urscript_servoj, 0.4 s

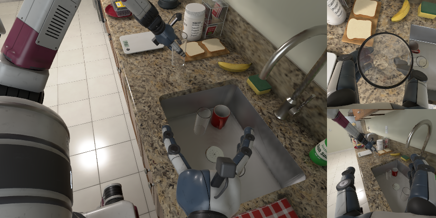R joints 142 56 53 140 -13 10 36, 443 -17 531, 43 89 -16, 90 -44 0, 126, tips 0 -75 145, 23 74 147, 0 74 147, -23 74 147. L joints 146 18 -31 98 78 -22 -6, 606 527 332, 61 7 -79, 11 -99 0, 56, tips 0 39 145, 23 -27 146, 0 -34 146, -23 -31 146. Torso joints 224. Camera 300 -181 865, 21 59 -78, 95 -31 2
servoj([2.4767, 0.9716, 0.9308, 2.4398, -0.2295, 0.1794, 0.6270]) # right
rq_move(0) # right
set_thumb([0.000, -0.075, 0.145]) # right
set_index([0.023, 0.074, 0.147]) # right
set_middle([0.000, 0.074, 0.147]) # right
set_ring([-0.023, 0.074, 0.147]) # right
servoj([2.5535, 0.3087, -0.5349, 1.7154, 1.3534, -0.3877, -0.0978]) # left
rq_move(143) # left
set_thumb([0.000, 0.039, 0.145]) # left
set_index([0.023, -0.027, 0.146]) # left
set_middle([0.000, -0.034, 0.146]) # left
set_ring([-0.023, -0.031, 0.146]) # left
set_torso([0.224])

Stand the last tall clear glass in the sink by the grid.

servoj([2.4782, 0.9724, 0.9297, 2.4411, -0.2291, 0.1797, 0.6266]) # right
servoj([2.6380, 0.2479, -0.4368, 1.8385, 1.3193, -0.4262, -0.2333]) # left
rq_move(172) # left
set_thumb([0.000, 0.016, 0.140]) # left
set_index([0.023, -0.015, 0.143]) # left
set_middle([0.000, -0.022, 0.144]) # left
set_ring([-0.023, -0.019, 0.143]) # left
